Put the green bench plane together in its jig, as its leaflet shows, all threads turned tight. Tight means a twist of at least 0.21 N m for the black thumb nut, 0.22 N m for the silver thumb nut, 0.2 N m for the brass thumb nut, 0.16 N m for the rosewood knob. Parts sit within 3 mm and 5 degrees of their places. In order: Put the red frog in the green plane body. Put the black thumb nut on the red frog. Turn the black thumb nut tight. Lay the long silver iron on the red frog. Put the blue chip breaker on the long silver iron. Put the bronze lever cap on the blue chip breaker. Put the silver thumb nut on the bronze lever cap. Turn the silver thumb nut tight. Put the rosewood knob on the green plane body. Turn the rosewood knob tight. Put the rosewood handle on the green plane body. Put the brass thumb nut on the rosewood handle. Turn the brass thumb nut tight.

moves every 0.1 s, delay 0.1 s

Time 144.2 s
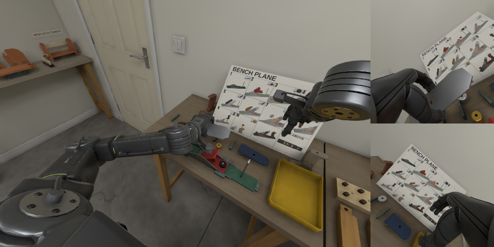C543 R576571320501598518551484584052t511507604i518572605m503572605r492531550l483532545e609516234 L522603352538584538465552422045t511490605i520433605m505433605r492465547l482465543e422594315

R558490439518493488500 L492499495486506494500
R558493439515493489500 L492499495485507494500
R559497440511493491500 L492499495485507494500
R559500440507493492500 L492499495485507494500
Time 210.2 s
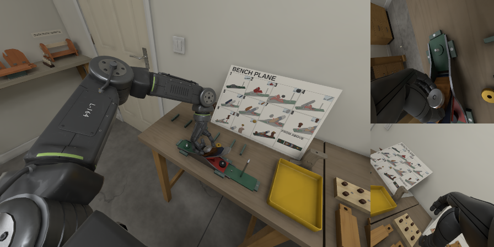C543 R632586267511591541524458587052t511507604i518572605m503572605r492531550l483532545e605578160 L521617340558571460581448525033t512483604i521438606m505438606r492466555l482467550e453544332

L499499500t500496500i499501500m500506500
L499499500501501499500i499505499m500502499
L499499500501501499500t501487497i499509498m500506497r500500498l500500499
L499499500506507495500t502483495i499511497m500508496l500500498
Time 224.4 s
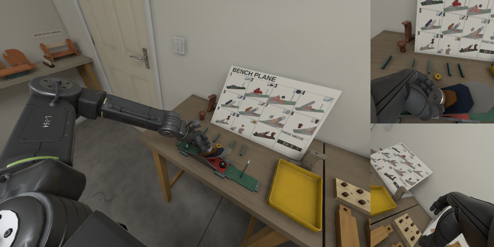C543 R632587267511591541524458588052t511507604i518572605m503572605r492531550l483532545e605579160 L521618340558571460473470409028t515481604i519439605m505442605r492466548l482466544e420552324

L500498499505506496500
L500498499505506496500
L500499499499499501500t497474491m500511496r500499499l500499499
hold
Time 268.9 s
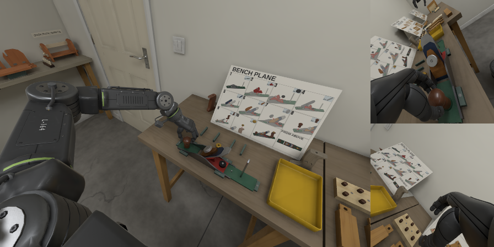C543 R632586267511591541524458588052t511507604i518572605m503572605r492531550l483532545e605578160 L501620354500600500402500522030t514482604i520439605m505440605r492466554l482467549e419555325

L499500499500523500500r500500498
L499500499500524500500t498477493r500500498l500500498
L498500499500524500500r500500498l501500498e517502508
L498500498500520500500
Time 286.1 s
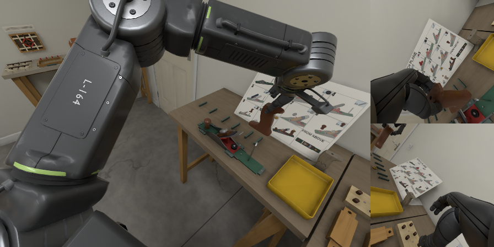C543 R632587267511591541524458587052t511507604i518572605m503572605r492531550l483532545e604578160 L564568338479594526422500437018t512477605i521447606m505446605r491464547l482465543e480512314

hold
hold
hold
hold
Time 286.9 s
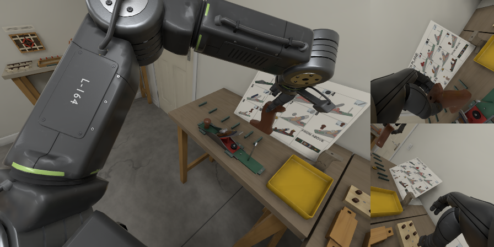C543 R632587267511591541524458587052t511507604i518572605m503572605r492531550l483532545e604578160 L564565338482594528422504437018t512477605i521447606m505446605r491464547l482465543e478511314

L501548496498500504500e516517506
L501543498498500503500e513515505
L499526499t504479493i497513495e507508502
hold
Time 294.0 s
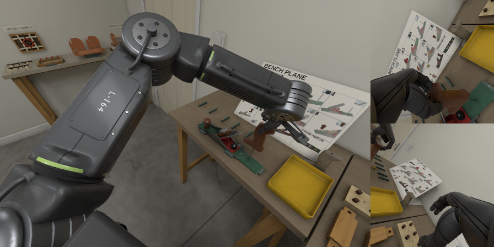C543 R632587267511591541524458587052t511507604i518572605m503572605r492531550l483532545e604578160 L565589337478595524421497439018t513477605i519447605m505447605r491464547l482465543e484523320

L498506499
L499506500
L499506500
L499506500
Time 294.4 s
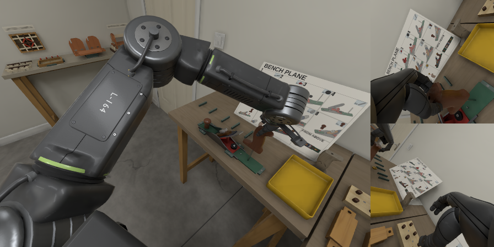C543 R632587267511591541524458587052t511507604i518572605m503572605r492531550l483532545e605578160 L565592337478595524421497439018t513477605i519447605m505447605r491464547l482465543e484524320

L498506499
L498506499
L498506499
L499506500
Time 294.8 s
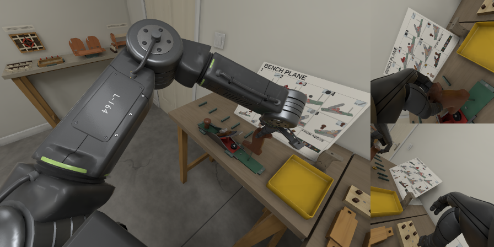C543 R632587267511591541524458587052t511507604i518572605m503572605r492531550l483532545e605578160 L565594337478595524421497439018t513477605i519447605m505447605r491464547l482465543e484526321

L499506500
L499506500
L499506499e501510504
L498506499e501512505
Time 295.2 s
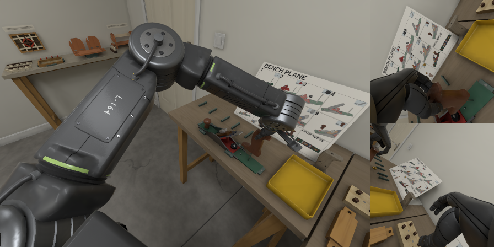C543 R632587267511591541524458587052t511507604i518572605m503572605r492531550l483532545e604578160 L565596337478595524421497439018t513477605i519447605m505447605r491464547l482465543e485527321

L498506499e501512505
L498506500e503507502
L499506499e503505501
L499506499t502479493i499512496
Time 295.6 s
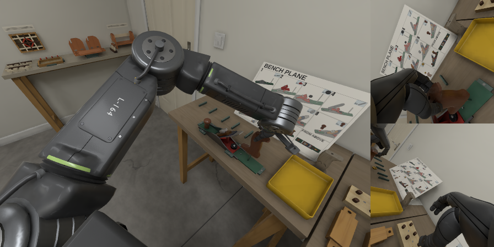C543 R632587267511591541524458587052t511507604i518572605m503572605r492531550l483532545e605578160 L565599337478595524421497439018t513477605i519447605m505447605r491464547l482465543e485530322

L499506499
L498506500
L498506500
L498506500
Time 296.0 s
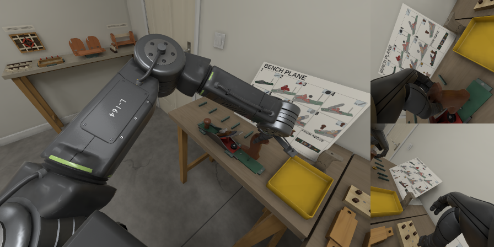C543 R632587267511591541524458587052t511507604i518572605m503572605r492531550l483532545e604578160 L565601337478595524421497439018t513477605i521447605m505447605r491464547l482465543e485531323

L499506499
L499506499
L499506499
L498506500
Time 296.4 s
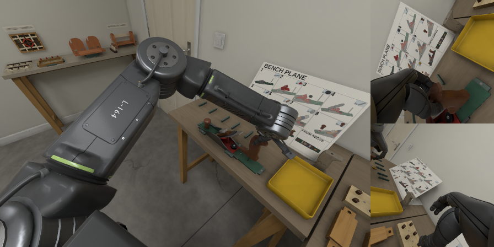C543 R632587267511591541524458587052t511507604i518572605m503572605r492531550l483532545e604578160 L565603337478595524421497439018t513477605i521447605m505447605r491464547l482465543e486533323

L498506500
L498506500
L499506499
L499506499
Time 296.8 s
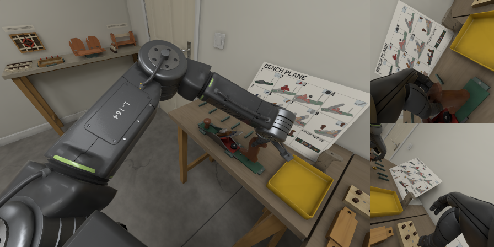C543 R632587267511591541524458587052t511507604i518572605m503572605r492531550l483532545e604578160 L565606337478595524421497439018t513477605i521447605m505447605r491464547l482465543e486534324

L499506499
L499506500e502509502
L499506500e500513504
L499506500e500514504
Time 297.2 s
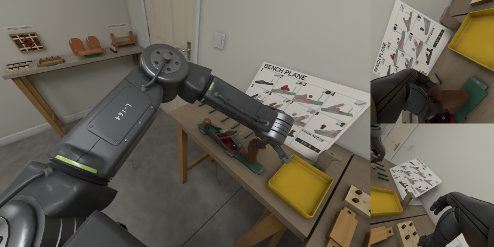C543 R632587267511591541524458587052t511507604i518572605m503572605r492531550l483532545e605578160 L565608337478595524421497439018t513478605i521448605m505447605r491464547l482465543e486536324

L499507500
L499506499
L499506499
L499506500
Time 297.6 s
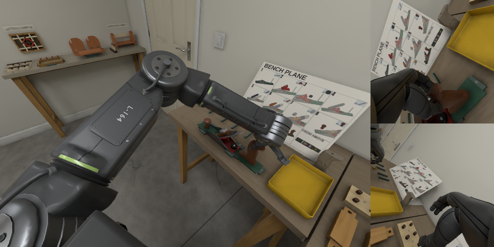C543 R632586267511591541524458587052t511507604i518572605m503572605r492531550l483532545e605578160 L565610337478595524421497439018t513478605i521448605m505447605r491464547l482465543e486539325

hold
hold
hold
hold
hold
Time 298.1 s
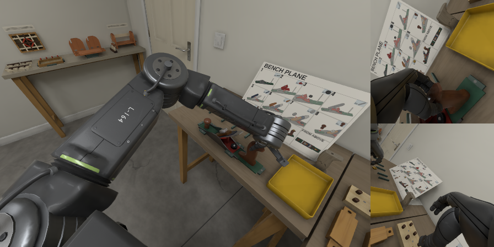C543 R632586267511591541524458587052t511507604i518572605m503572605r492531550l483532545e605578160 L565611337478595524421497439018t513478605i521448605m505447605r491464547l482465543e486540325

hold
L499501499
L499502499
L499504499
L499505500
hold
L499499500
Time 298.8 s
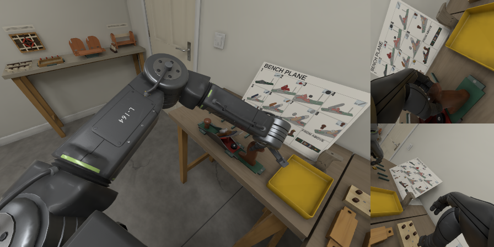C543 R632586267511591541524458587052t511507604i518572605m503572605r492531550l483532545e605578160 L565612337478595524421497439018t512478605i520448605m505447605r491464547l482465543e487540325

hold
Lt504478493m500506498
hold
hold
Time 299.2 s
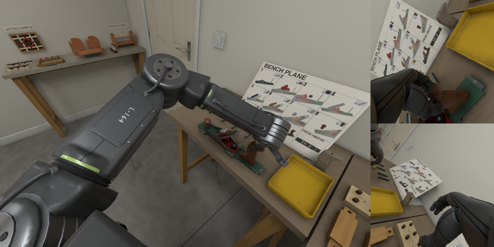C543 R632586267511591541524458587052t511507604i518572605m503572605r492531550l483532545e605578160 L565612337478595524421497439018t513478605i521448605m505447605r491464547l482465543e487540325

hold
Lt502485496i499508497m499504498
Lt501497500i500502500m500501500
Lt500501500i500499500m500499500
Lt500501500i500498500m500498500
Lt500501500i500498500m500498500
Lt500502500i500497500m500497500
Lt500506499i500492500m500493500r500500501l500500501
Lt500505499i499492500m500493500r500501504l500501504
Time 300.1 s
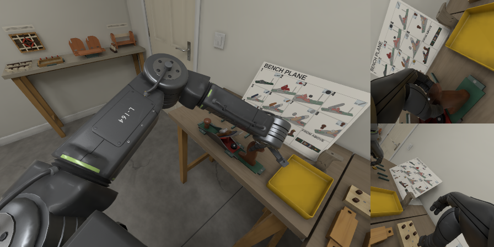C543 R632586267511591541524458587052t511507604i518572605m503572605r492531550l483532545e605578160 L565612337478595524421497439028t512483605i521443606m505442605r491464547l482465543e486540325

Lt500502500i499495500r500501503
Lr500501505l500501502
Lt500499500r500501504l501501503
Lr500501504
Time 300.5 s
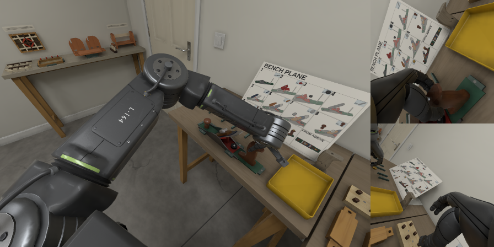C543 R632586267511591541524458587052t511507604i518572605m503572605r492531550l483532545e605578160 L565612337478595524421497439035t512485605i520438606m505437605r492466553l482467547e486540325

Lr500500502l501501502
Lr500500501l500500502
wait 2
L502485496i500499500
L506468494500501499500
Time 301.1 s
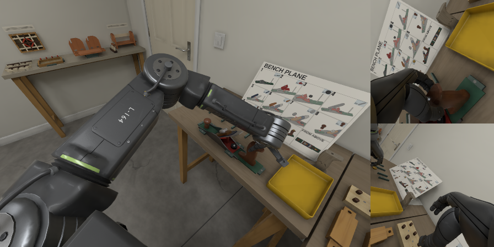C543 R632586267511591541524458587052t511507604i518572605m503572605r492531550l483532545e605578160 L565611337478595524421497439034t512484604i520437606m505437605r492466555l482467550e486540325

L509445495501503496500
L510433502501506491500e484472498
L504442524503511483500e465482508
L496463547502515478500e451501517
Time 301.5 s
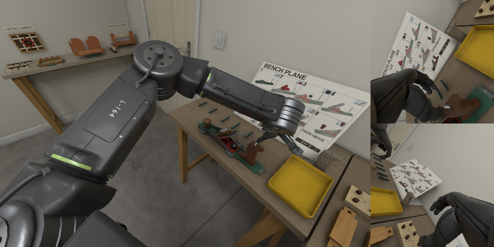C543 R632587267511591541524458587052t511507604i518572605m503572605r492531550l483532545e604578160 L569591340492596527416508446035t512484604i520437606m505437605r492466555l482467550e481532325

L488496564498517482500e451520521
L483523571492517490500
L482544570486515500500
L484555565483513505500
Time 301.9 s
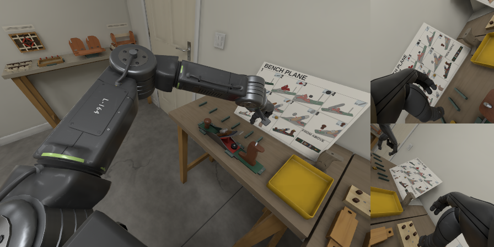C543 R632586267511591541524458588052t511507604i518572605m503572605r492531550l483532545e605578160 L566595359506598520409513460035t512484604i520437606m505437605r492466555l482467550e469540330

L486558554483510507500
L488557542486508505500
L490551527490505503500
L492542515495503501500
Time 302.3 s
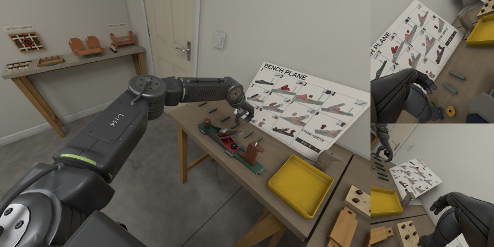C543 R632586267511591541524458588052t511507604i518572605m503572605r492531550l483532545e604578160 L562614374500600502405501468035t512484604i520437606m505437605r492466555l482467550e475558331

L495528506
hold
hold
hold
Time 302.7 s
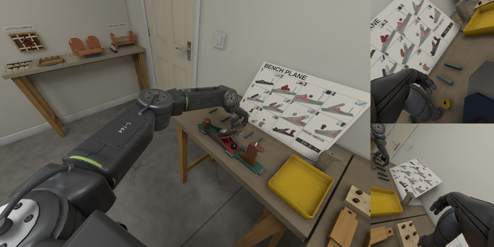C543 R632586267511591541524458587052t511507604i518572605m503572605r492531550l483532545e604578160 L561621376500600500405500469035t512484604i520437606m505437605r492466555l482467550e477563330

hold
L499507500
L499514500
L499521500
L498522499
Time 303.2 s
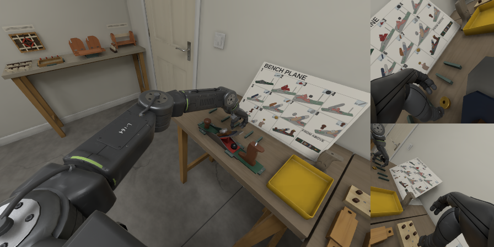C543 R632586267511591541524458587052t511507604i518572605m503572605r492531550l483532545e605578160 L561623376500600500405500469035t512484604i520437606m505437605r492466555l482467550e478566330

L498520499
L498516499
hold
hold
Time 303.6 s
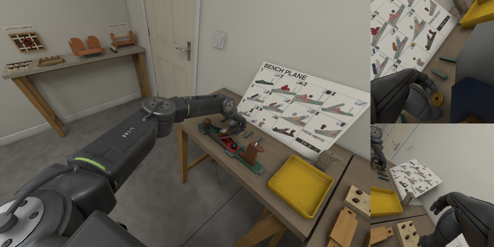C543 R632586267511591541524458587052t511507604i518572605m503572605r492531550l483532545e605578160 L561630376500600500405500469035t512484604i520437606m505437605r492466555l482467550e480569329

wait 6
L498499499
hold
hold
Lt500497500i500504500m500502500
Lt500495500i500506500m500505500
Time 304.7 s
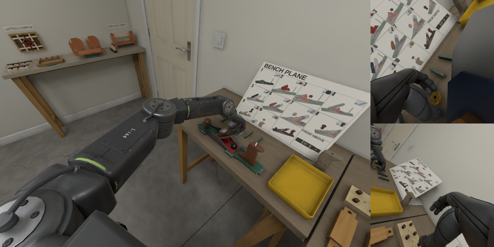C543 R632586267511591541524458587052t511507604i518572605m503572605r492531550l483532545e605578160 L561631376500600500405500469034t512484604i520438606m505438605r492466555l482467550e479569329

Li500506500
Lt500496500i500506500m500505500
Lt500496500i500506500m500505500
Lt500496500i500506500m500505500
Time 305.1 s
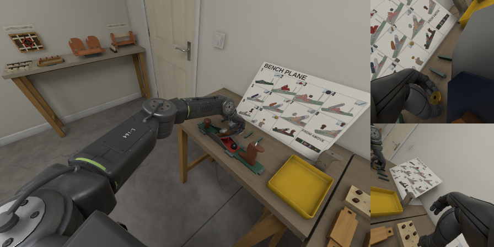C543 R632586267511591541524458587052t511507604i518572605m503572605r492531550l483532545e604578160 L561631376500600500405500469022t513479604i520445606m505444605r492466555l482467550e479569329

Lt500501500i500501499m500505500
Lm501505500
Lt500498500i499502499m501501500
Lt501490498i499506499m500501499l500500499
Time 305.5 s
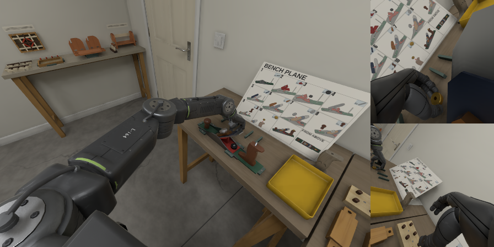C543 R632586267511591541524458587052t511507604i518572605m503572605r492531550l483532545e604578160 L561631376500600500405500469021t512480605i520446605m506448606r492466555l482467550e479569329

Lt501485497i499508499m499503498r500500498l501500498
Lm499504498
Li499508498m500505498r500500497l501500498
Ll501500498
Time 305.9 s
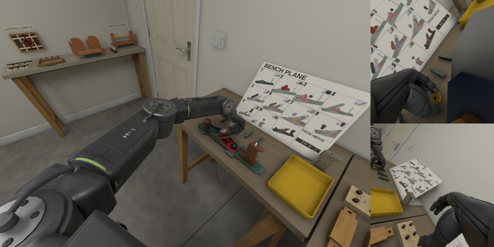C543 R632586267511591541524458587052t511507604i518572605m503572605r492531550l483532545e605578160 L561631376500600500405500469018t512478605i520447606m505448605r492466553l483467548e479569329

Lt502487496i498509497r500500498
Lt502486496r500500498l500500498
Lr500500498l500500498
Lm500506498r500500498
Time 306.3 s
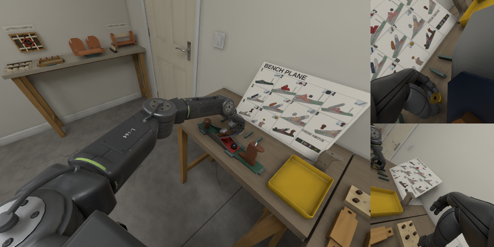C543 R632586267511591541524458587052t511507604i518572605m503572605r492531550l483532545e605578160 L561631376500600500405500469018t512478604i520447606m505448605r492467550l483467545e479569329

Li499509497r500500498l500499498
L499492499t502485496r500499498
L499479498500499500500e496485503
L499460495502497498500t503484495i498510497m499506497l500499499e486470508
L498443488505493495500r500499499
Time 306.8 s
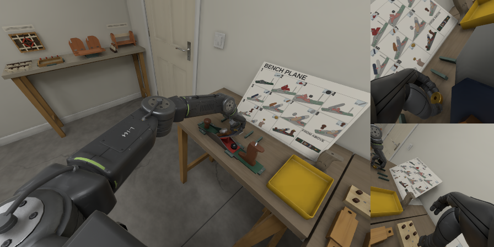C543 R632586267511591541524458588052t511507604i518572605m503572605r492531550l483532545e604578160 L561625376500600501405500468017t512478604i521447606m505448605r492466548l482466543e477565330

L498435479509488490500
L498435467511483485500t502483495i498511496e459449507
L499442453511479482500r499499499l500499500
L502450442507476482500
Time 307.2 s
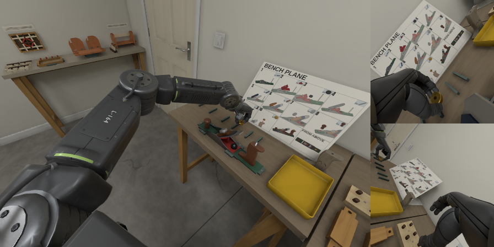C543 R632586267511591541524458587052t511507604i518572605m503572605r492531550l483532545e605578160 L561605367512598514413517453017t513478604i521447606m505449605r492465547l482465543e465548333

L505460438501473488500
L507472440492472498500
L507485447486474507500e534481491
L505497456483478513500e540479488
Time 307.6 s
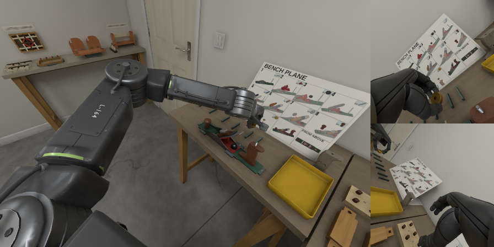C543 R632586267511591541524458588052t511507604i518572605m503572605r492531550l483532545e605578160 L564594346512599512435517426017t512478604i521447606m505449605r491464547l482465543e467543332

L503505466485483513500e538484488
L502512475489487511500
L501513483494491507500
L500509491
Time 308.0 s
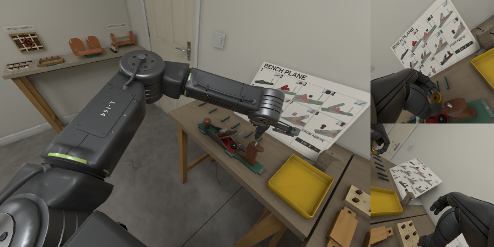C543 R632586267511591541524458587052t511507604i518572605m503572605r492531550l483532545e605578160 L565597338500600501445501416017t512478604i521447606m505448605r491464547l482465543e477539329

hold
hold
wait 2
L498501499499500500500
L498503499
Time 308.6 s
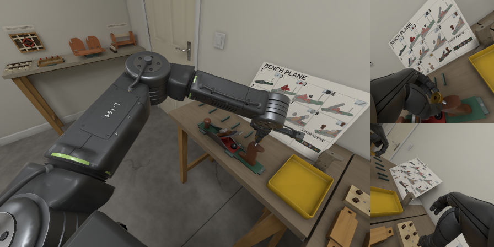C543 R632586267511591541524458587052t511507604i518572605m503572605r492531550l483532545e605578160 L565598337499600500447500415017t512478604i521447606m505448605r491464547l482465543e478540328

L498504499
L498505499
L498505499
L499506499
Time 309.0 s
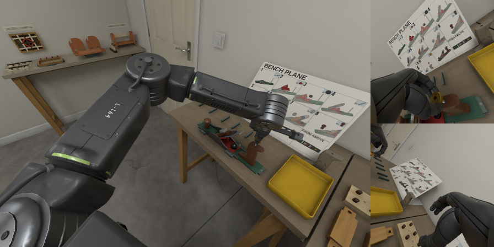C543 R632586267511591541524458587052t511507604i518572605m503572605r492531550l483532545e605578160 L565600337499600500447499415017t512478604i521447606m505448605r491464547l482465543e478541329

L499506500
L499506500
L498506500
L498505499500500499500
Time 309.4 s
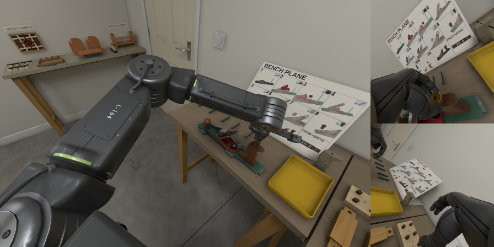C543 R632586267511591541524458587052t511507604i518572605m503572605r492531550l483532545e605578160 L565602337499600499447499415017t512477604i521447606m505448605r491464547l482465543e478542329

L498504499
hold
Li497512496m500506498
hold
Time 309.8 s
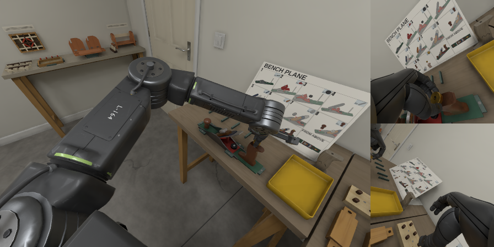C543 R632586267511591541524458587052t511507604i518572605m503572605r492531550l483532545e604578160 L565604337500600500447500415017t512477604i520447606m505448605r491464547l482465543e478543329

hold
L499500499500510500500
L499500498500521500500
L498500498500537500500e478505507
L498500498500549500500
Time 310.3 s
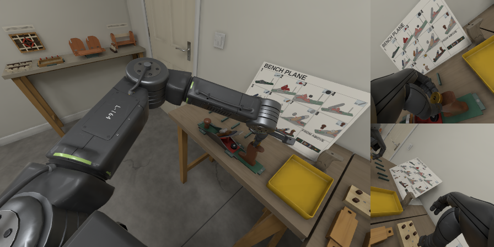C543 R632586267511591541524458587052t511507604i518572605m503572605r492531550l483532545e605578160 L565604337499600500431499427017t512477604i519447606m505448605r491464547l482465543e474544330

L498500499499556499500
L498500499499559499500
L498500500499560499500
L498500500500560498500
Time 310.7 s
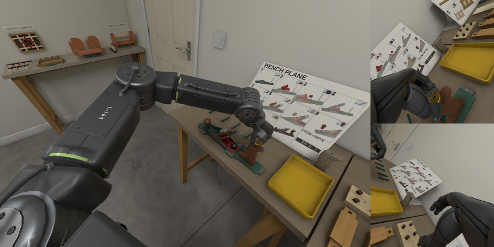C543 R632586267511591541524458587052t511507604i518572605m503572605r492531550l483532545e604578160 L565604336498600500401498485017t512477604i520446606m505448605r491464547l482465543e468549332

L498500500499561498500
L498500500499561498500
L498500500499561499500t501485496i499514496e541521488
L497500499499558499500e548507484
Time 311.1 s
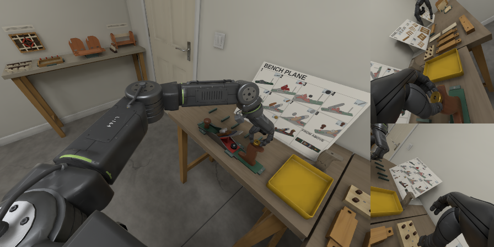C543 R632586267511591541524458587052t511507604i518572605m503572605r492531550l483532545e604578160 L565604337499600500414499552017t513476604i520446606m505448605r491464547l482465543e475560331

L497500499499542499500
hold
hold
L497500500
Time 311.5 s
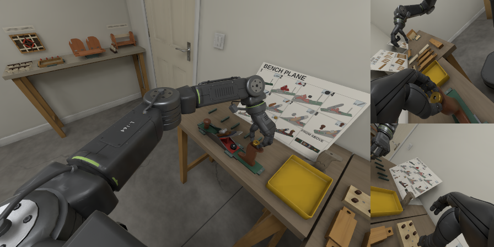C543 R632587267511591541524458587052t511507604i518572605m503572605r492531550l483532545e604578160 L565604337501600499439501579017t512477604i522447606m505447605r491464547l482465543e484560328

hold
hold
Lt501492498i498507498m500504499e502494500
L498499500t500499500i499500500m500500501
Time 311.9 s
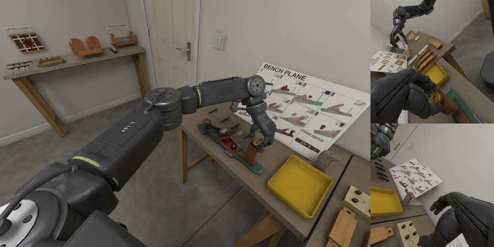C543 R632587267511591541524458587052t511507604i518572605m503572605r492531550l483532545e604578160 L565604337500600499439501579017t512477604i521447606m505447605r491464547l482465543e485560328

L498499500500498501500t500501500i500499500m500499500
L498499500500494501500t500502500i500499500m500498500e495494502
L498499500501476501500t500502500i500499500m500498499
L497499500501455500500t500503500i500498500m500498500
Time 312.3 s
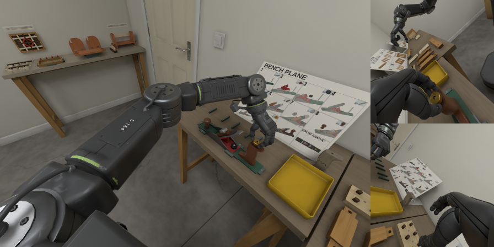C543 R632586267511591541524458587052t511507604i518572605m503572605r492531550l483532545e604578160 L565603337499600500432500574022t511479605i522444606m505444606r491464547l482465543e483557329

L497499500501439500500t501505500i500492499m500493499r500500502l500502502
L497499499500433499500t501503500i499492498m500495499r500501503l500501502e462462507
L499498498500435498500i498495499r500502506l501502504
L500498497500438497500i499500500m501499500
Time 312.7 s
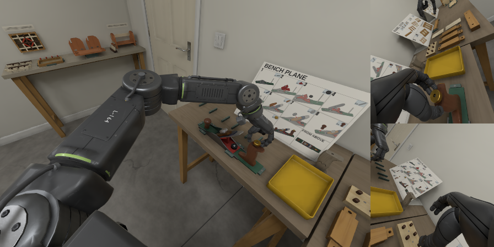C543 R632586267511591541524458588052t511507604i518572605m503572605r492531550l483532545e605578160 L565604337498600501401497511032t512483605i521437605m505439605r491466550l482466545e470546331

L496497500500454497500r500500503l500500501e502454489
L489498505500473498500i500502500r500500502l500500501e498472493
L485498509l500500501e491488498
L485499510r500500502
